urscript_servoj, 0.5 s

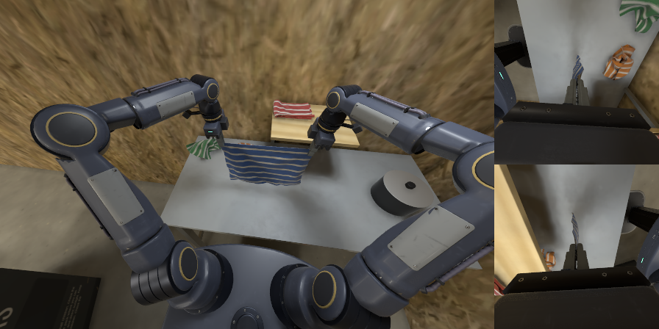R joints 15 31 38 83 -33 79 -62, 504 -172 322, 0 10 -99, -100 0 0, 2. L joints 20 32 44 83 -36 80 -60, 503 178 323, 1 -11 -99, 100 1 0, 2. Torso joints 584. Base. Head 8 52. Camera 48 11 791, 61 9 -79, 14 -99 0
servoj([0.2619, 0.5491, 0.6602, 1.4435, -0.5745, 1.3740, -1.0877]) # right
rq_move(251) # right
servoj([0.3479, 0.5650, 0.7717, 1.4495, -0.6198, 1.3930, -1.0541]) # left
rq_move(251) # left
set_torso([0.584])
set_base([0.000, 0.000, 0.0000])
set_head([0.1405, 0.9072])

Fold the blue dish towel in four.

servoj([0.2532, 0.5738, 0.6505, 1.4251, -0.5878, 1.3747, -1.0873]) # right
rq_move(255) # right
servoj([0.3323, 0.5883, 0.7567, 1.4362, -0.6415, 1.3937, -1.0491]) # left
rq_move(255) # left
set_base([0.000, 0.000, 0.0001])
set_head([0.1379, 0.9065])
